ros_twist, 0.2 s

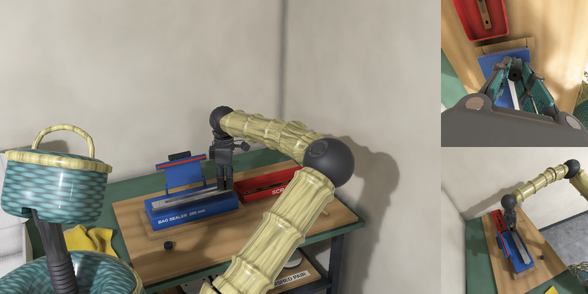R 776 -91 954, 1 0 -100, -97 -23 -1, 24. Camera -472 -502 1777, 84 28 -47, 30 -95 -3

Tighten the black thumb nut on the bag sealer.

twist: {linear: {x: 0.000, y: 0.000, z: 0.000}, angular: {x: -0.02, y: 0.02, z: -0.74}}
gripper: {position: 0.014}
